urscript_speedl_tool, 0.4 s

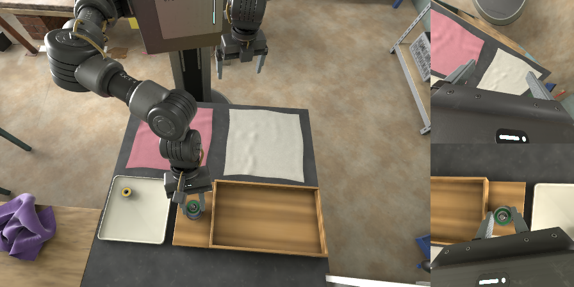R -51 638 132, 9 88 -47, -98 0 -19, 38. L 79 526 515, 0 100 0, 98 0 21, 110. Camera 718, 1 89 46, 100 -1 0

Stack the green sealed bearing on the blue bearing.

speedl(in_tool([-0.008, 0.000, 0.016, 0.00, 0.00, 0.00]), a=5) # right
rq_move(254) # right
speedl(in_tool([0.000, 0.000, 0.000, 0.00, 0.00, 0.00]), a=5) # left
rq_move(0) # left
